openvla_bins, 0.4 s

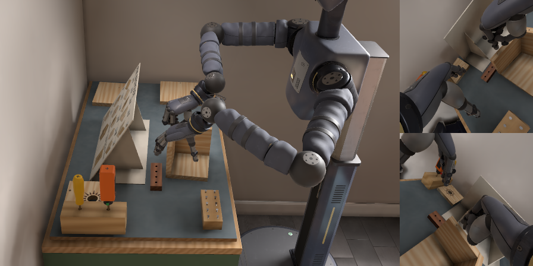R -96 -5 1625, -33 85 42, -85 -7 -53, 0, tips 21 44 81, 18 45 124, 6 44 74, -10 40 66, -22 39 60. L -69 65 1496, -8 83 55, 94 25 -24, 96, tips 15 12 123, 21 -106 124, 4 -106 125, -12 -107 122, -28 -105 102. Base. Camera 1093, 8 -83 -55

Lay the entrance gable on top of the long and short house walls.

128 128 128 128 128 128 1 128 128 128 128 128 128 128 128 128 128 128 128 128 128 128 88 142 127 131 95 106 236 128 122 129 128 133 129 128 130 128 128 133 128 128 131 130 128 128 128
